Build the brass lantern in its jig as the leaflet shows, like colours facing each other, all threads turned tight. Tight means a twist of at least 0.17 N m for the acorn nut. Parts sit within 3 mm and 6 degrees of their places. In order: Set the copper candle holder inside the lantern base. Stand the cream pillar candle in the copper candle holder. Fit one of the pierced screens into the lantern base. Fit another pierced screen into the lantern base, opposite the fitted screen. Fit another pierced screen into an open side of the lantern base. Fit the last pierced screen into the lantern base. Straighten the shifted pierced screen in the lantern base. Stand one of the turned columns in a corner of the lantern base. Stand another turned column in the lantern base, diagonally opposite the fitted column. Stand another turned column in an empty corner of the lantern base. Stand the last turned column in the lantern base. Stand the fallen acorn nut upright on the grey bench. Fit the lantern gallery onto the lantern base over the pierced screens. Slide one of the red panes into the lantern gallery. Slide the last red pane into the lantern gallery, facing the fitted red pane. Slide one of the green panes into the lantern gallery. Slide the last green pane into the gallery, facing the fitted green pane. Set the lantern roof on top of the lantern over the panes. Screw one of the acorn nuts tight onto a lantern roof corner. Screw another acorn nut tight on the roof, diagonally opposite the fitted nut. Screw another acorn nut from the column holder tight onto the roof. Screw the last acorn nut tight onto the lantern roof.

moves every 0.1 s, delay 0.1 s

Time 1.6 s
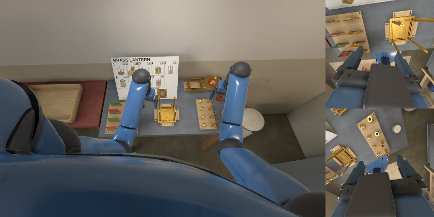C563 R578673349500600500597500474094e564640275 L478682349500600500597500474094e456649276

hold
B502498502
B507494508
B515488515
B522482522
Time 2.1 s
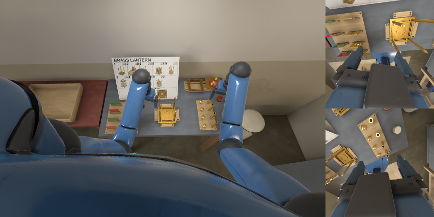C563 R579673350500600500597500474094e564640275 L479682350500600501597500474094e457649277

L503501503 B526478527
B529476530
B531476531
B530477530
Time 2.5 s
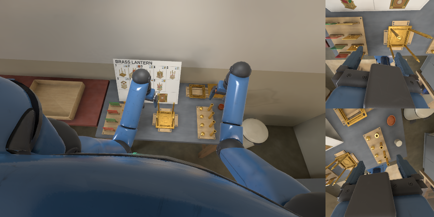C563 R578673349500600500597500474094e562640272 L478682349500600500597500474094e454649275

B527479528
B522482524
B516486518
B510492511
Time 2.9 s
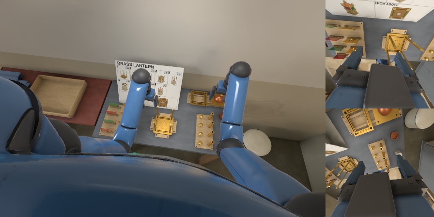C563 R578673349500600500597500474094e563640273 L478682349500600500597500474094e455649275

hold
hold
hold
hold
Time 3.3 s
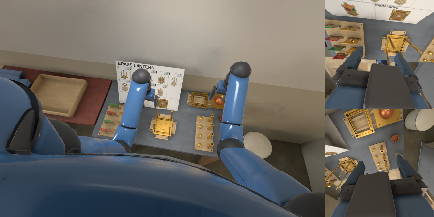C563 R578673349500600500597500474094e564640275 L478682349500600500597500474094e456649276

hold
hold
hold
hold
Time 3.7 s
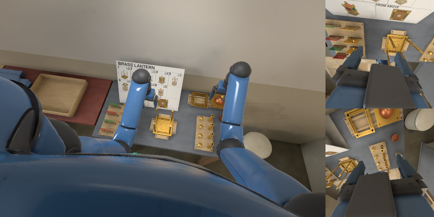C563 R578673349500600500597500474094e563640275 L478682349500600500597500474094e456649276

hold
hold
hold
hold
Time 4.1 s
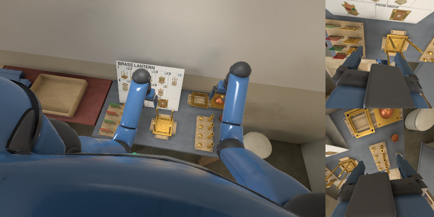C563 R578673349500600500597500474094e564640275 L478682349500600500597500474094e457649277

hold
hold
hold
L496500502502505499500
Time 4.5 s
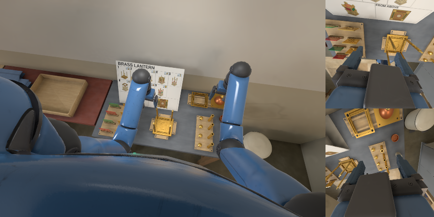C563 R578673349500600500597500474094e564640275 L478682349500600500597500474094e456649276

L492500506503511499460
L490502507503515499460
L489505508502517499460
L488507508500518500460
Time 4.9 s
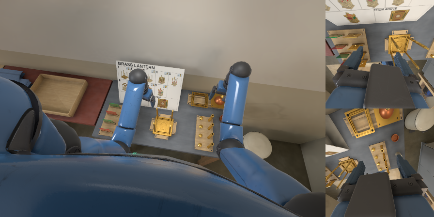C563 R578673349500600500597500474094e564640275 L475683352502600504590500457085e455649276

R501501500 L488507508500518500460
R505507500502499500500 L488507508500518500460
R510515499503499499468 L488507508500518501468
R515528497502499499500 L488507508500518501500
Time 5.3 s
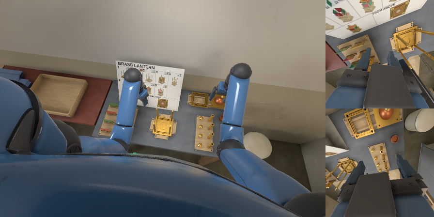C563 R580675349500600502597500475094e564640274 L469686355503600503575499433043e455649277

R520540496501498500500 L488507507500518501500
R523545496500497500500 L488507507500518501500
R523546496499497500500 L488507508500518501500
R523546496499497500500 L488507509500518501500
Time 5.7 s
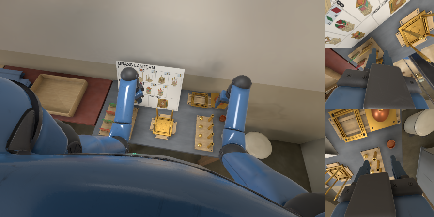C563 R589693348500600502598500478062e566642270 L464690359503600502553500415022e454649280

R523545496499498500500 L488508508499517501500
R522545496499498500500 L488508507499517500500
R520542497500498500500 L487507508500518500500
R514534497500498500500 L487507508501518501500
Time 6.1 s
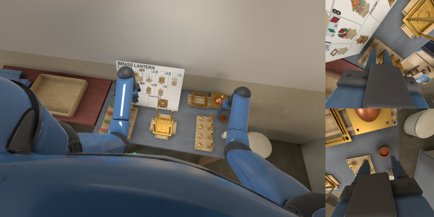C563 R599714346500600500598500482062e570640272 L459693363503600500528499404022e453648283

R508523498 L488507508500518501500
R503511499 L488507508500518501500
R501502500500500499500 L487507508501518501500
L487508507500518501500
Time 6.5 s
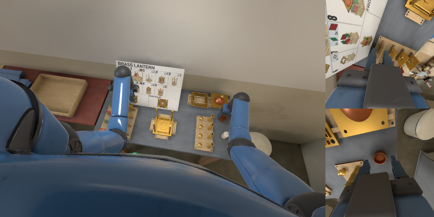C563 R602723345500600500599500483062e573638275 L453697366501600500500500400022e452647287

L488509507500517501500
L491511507501514500500
L494512505501510500500
L497508502500505500500
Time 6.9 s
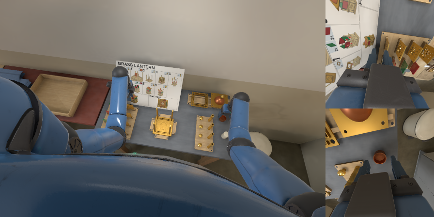C563 R602723345500600500599500483062e573638275 L448701370501600500477500403022e451646289

hold
hold
hold
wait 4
R499507500
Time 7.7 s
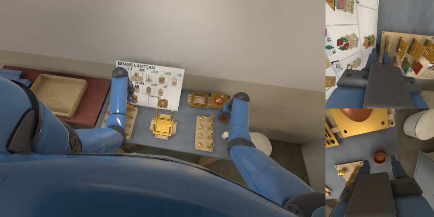C563 R602723345500600500599500483062e573638275 L448703370501600500474500403022e450646290

R499514501
R500516500
R501514500
R500508500
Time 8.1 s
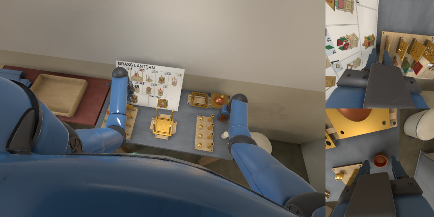C563 R602728346500600500599500483062e574636278 L448703370501600500474500403022e450646290

R500502500
hold
R500499499500500500471
hold
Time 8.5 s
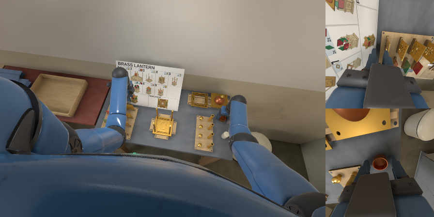C563 R602730345500600500599500483062e575635279 L448703370501600500474500403022e450646290

hold
hold
hold
hold
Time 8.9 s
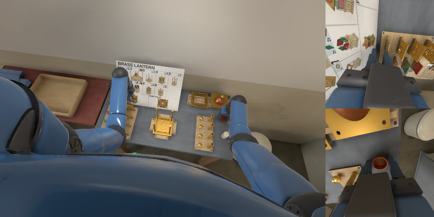C563 R602730345500600500599500483044e575635279 L448703370501600500474500403022e450646290

hold
hold
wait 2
R500490500
R500479500
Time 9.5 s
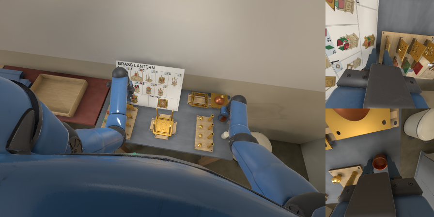C563 R602729345500600500599500483041e575635279 L448703370501600500474500403022e450646290

R498465499
R495454498
R485454494
R474460490500500500500
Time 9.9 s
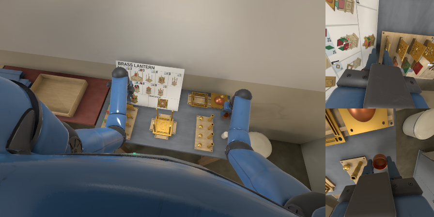C563 R600713345500600500599500483041e571640272 L448703370501600500474500403022e450646290

R463472486501500500500
R455484484
R451492483
R450496484500500501500
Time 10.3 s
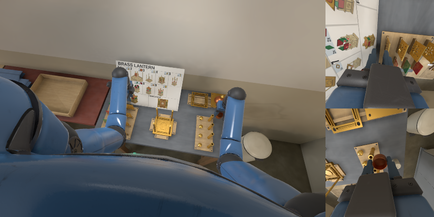C563 R583702339501600501599499483041e564645262 L448703370501600500474500403022e450646290

R450498485501500501500
R450498486
R449497489501500500500
R448497491
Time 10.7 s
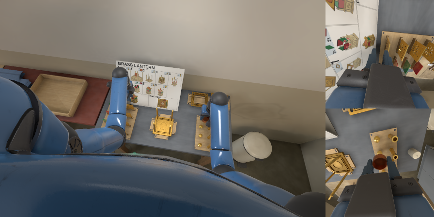C563 R558700332501600503599500483041e556649251 L448703370501600500474500403022e450646290

R448497494
R448498496501500500500
R448497500
R448497502501500501500
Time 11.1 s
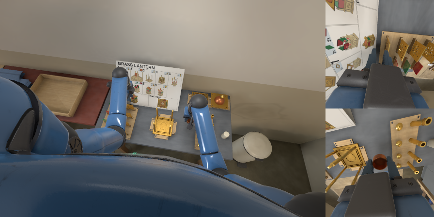C563 R538699330502600504599499483041e553649249 L448703370501600500474500403022e450646290

R448497503
R448498505
R449504505501500500500
R453513505
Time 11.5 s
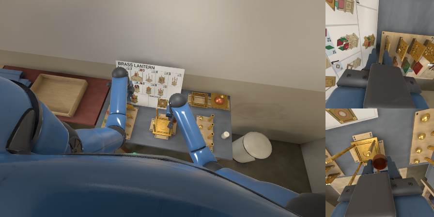C563 R514699332501600505599500483041e546647255 L448703370500600500474500403022e450646290

R466528504
R481540502
R492543501
R499539500
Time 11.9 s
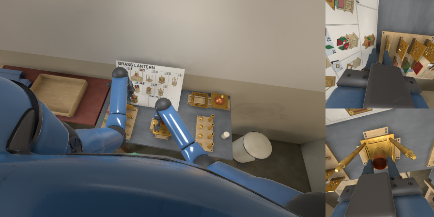C563 R501715333502600505599499483041e539644261 L448703370501600500474500403022e451646290

R501527500
R501516500
R500507500
hold
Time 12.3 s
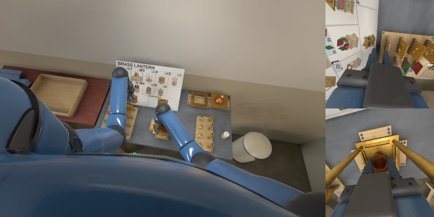C563 R501724333501600506599500483041e538644262 L448703370501600500474500403022e450646290

hold
hold
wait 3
R500501500
R501503499
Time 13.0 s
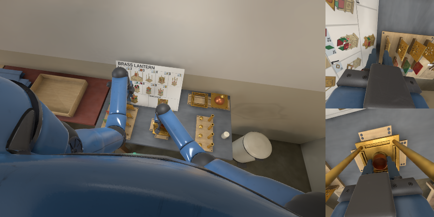C563 R501724333501600506599500483041e538644262 L448703370501600500474500403022e450646290

R501503499
R500503499
R500502499501500500500
R499500498
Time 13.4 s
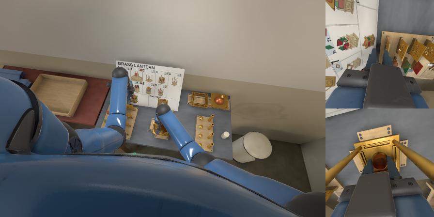C563 R502725333501600506599500483041e538644263 L448703370501600500474500403022e450646290

R499500498
R500501499499500500500
R501501500497500501500
R500502501495500501500
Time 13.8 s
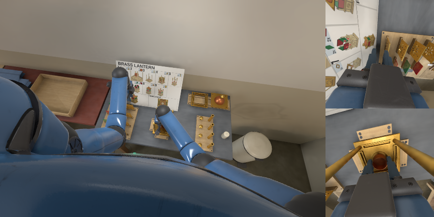C563 R501726332501600506599500483041e538644262 L448703370501600500474500403022e450646290

R500502501496500501500
hold
hold
hold
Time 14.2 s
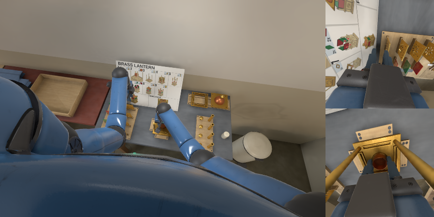C563 R501726333500600501599500483041e538643265 L448703370501600500474500403022e450646290

R500500499499500500511
hold
hold
hold
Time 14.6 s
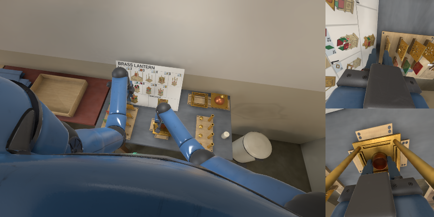C563 R501726332500600500599500483052e538642265 L448703370501600500474500403022e450646290

hold
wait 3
R500490500
R500478500
R501465500
